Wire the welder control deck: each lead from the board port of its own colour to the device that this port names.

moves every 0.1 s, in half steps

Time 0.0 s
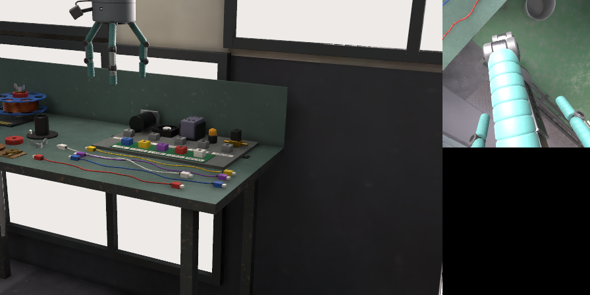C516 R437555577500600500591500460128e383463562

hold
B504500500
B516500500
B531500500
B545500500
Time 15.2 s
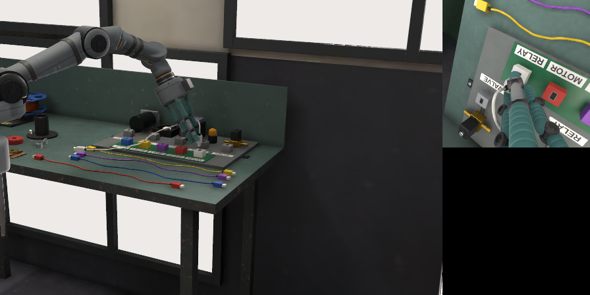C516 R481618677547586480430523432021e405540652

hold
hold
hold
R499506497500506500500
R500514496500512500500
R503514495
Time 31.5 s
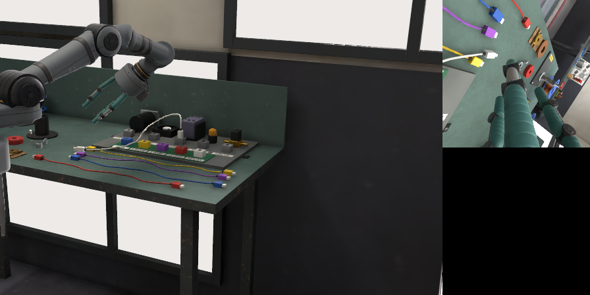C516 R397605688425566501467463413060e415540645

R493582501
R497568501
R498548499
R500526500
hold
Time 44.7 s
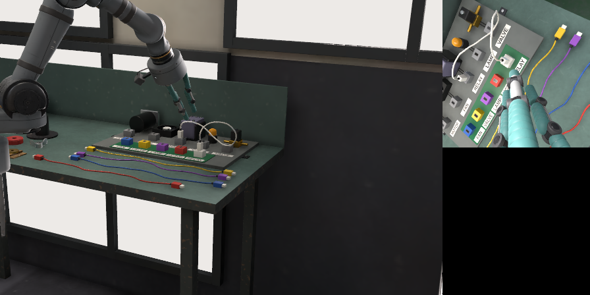C516 R476590651532586541576503435027e407503593

R489494474473482482500
R490504472472480484500
R490512475471480483500
R489516477470482485500
R489520478472482485500
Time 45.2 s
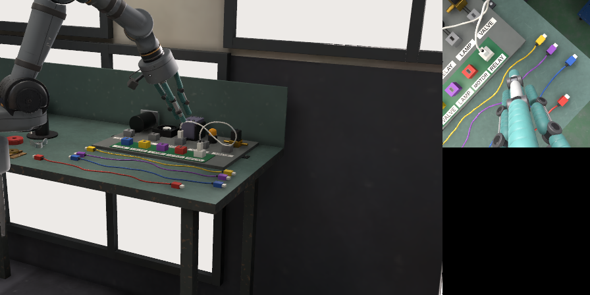C516 R473592644539589525585476453027e400500596

R489520478472482485500
R491520478472480485500
R492520480472480485500
R491522482471482487500
R491522482471482487500
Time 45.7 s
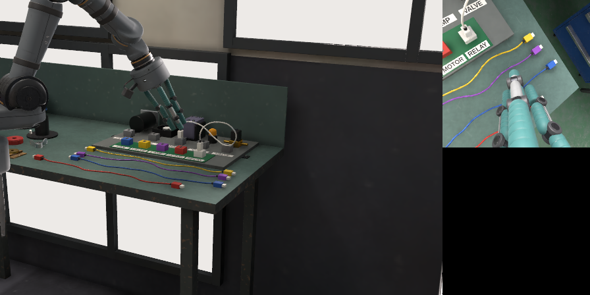C516 R470598639547588509587455478027e396500602

R491522482469482486500
R490522479469484486500
R489522481469484486500
R491522482469484486533
R493522483468484488500
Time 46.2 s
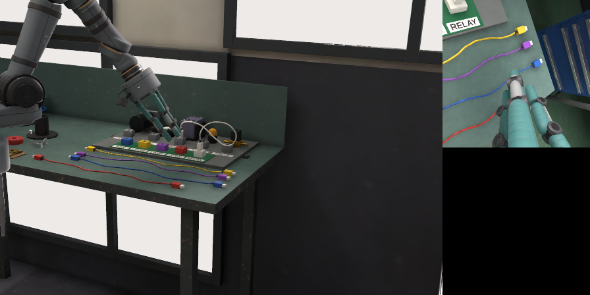C516 R467604633557582494582443506028e393501611

R492522480468484488500
R491522482468484488500
R491522482468486488500
R493524483468486488500
R491524482467486490500
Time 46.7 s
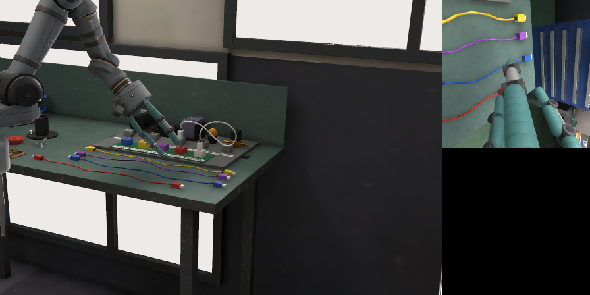C516 R465610628567571480573441535060e395505622

R491524482465488489500
R491524482465490489500
R490524484466490492500
R490524479466492492500
R489530474466494492500
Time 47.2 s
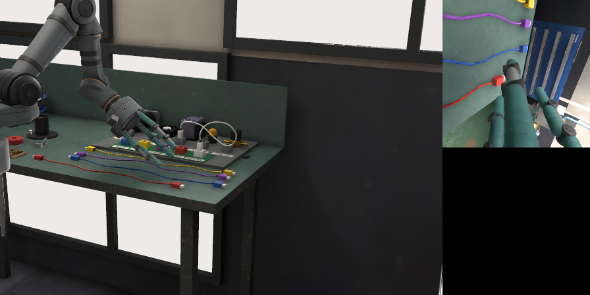C516 R463616623575556466564451559060e399516637

R488534471470496493500
R488534471481498497500
R490528472
R494516481
R496506494500500500500
